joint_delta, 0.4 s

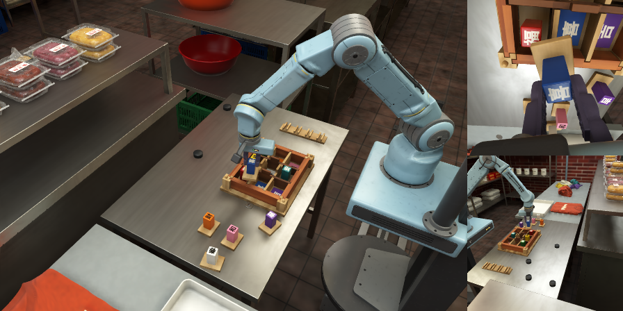R joints -41 42 -18 104 9 43 73, 511 243 142, 0 0 -100, -96 -29 0, 25. Torso joints 503. Camera 142 1046 938, 35 -67 -66, -88 -48 3

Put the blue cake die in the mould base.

R482483464573570454602490
